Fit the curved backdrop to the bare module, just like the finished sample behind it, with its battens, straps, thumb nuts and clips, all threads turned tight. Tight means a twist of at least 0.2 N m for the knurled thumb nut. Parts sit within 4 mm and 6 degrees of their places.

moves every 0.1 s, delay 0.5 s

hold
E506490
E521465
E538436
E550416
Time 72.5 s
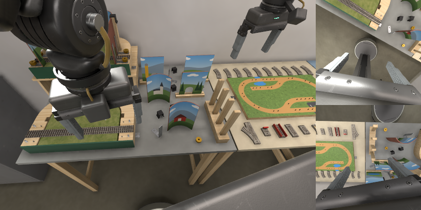C551 R572568362500600500405500467110e606487309 L474570292500600500594500533110e413488281 E482550

E548419
E534443
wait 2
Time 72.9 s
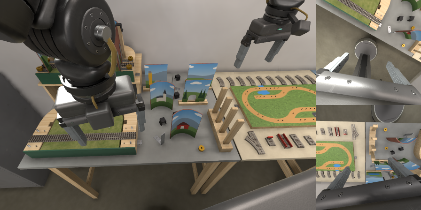C546 R578570357500600500404500472110e610488303 L477571292500600500596500529110e415490284 E485546

hold
hold
hold
hold
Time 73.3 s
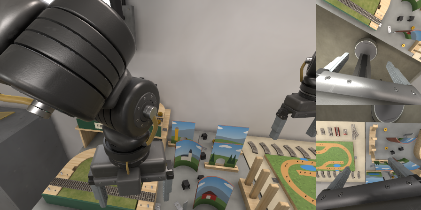C528 R600577338500600500401500490110e622495279 L489578292500600500599500510110e427497296 E495528

L492500500500498500500
L482500499500495500500
L467500499500491500500
L455500498500487500500e455501491
L444500498500484500500e444495479
L438499497500482500500e438497473
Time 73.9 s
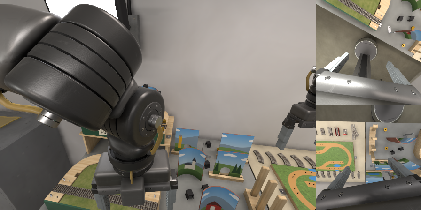C527 R602577336500600500400500491110e622496277 L490579292500600500600500509110e428497297 E496527

L437499497500482500500e437505472
L437500497500482500500e438510468
L436500498499481501500e442506458
L437500498499481501500e449502450
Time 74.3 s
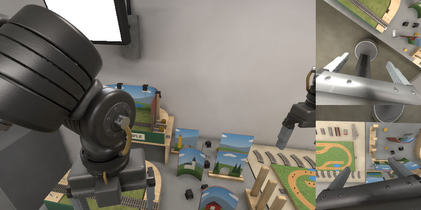C527 R602577336500600500400500491110e622496277 L478579291500600500598500521110e415498295 E496527

L437499498500481501500e453504448
L437499497500482501500e458508449
L437499498500482501500e464511451
L438500499500482501500e467518457
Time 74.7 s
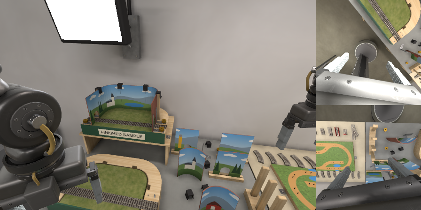C527 R602577336500600500400500491110e622496277 L452579290501600501589499545110e389499282 E496527

L442500499500483501500e473519464
L448499499500485501500e482512468
L461499500500489501500e491503474
L475499500500493501500e497498482
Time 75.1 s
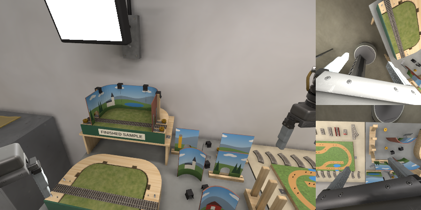C527 R602577336500600500400500491110e622496277 L425579289501600500573499568110e369502261 E496527

L487499500e501497491
hold
hold
hold
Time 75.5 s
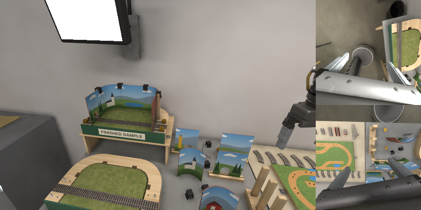C527 R602577336500600500400500491110e623496277 L402579287501600500555499584110e357509244 E496527

L500499500
R500496499e500496500 L500496500e500496501
R500491500e500490500 L500491500e500490500
R500484500e500484500 L500484500e500484500
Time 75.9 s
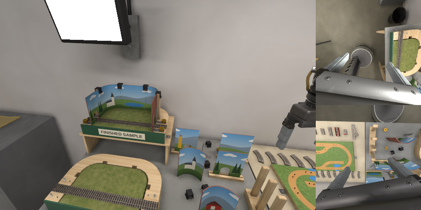C527 R602577336500600500400500491110e622496277 L395579287501600500550500587110e356509239 E496527

R500479500e500480500 L500479500e500480500
R500473500e499476499 L500473500e501476499
R500473499e498476499 L500473499e501475499
R500476499e499477499 L500475500e501477500
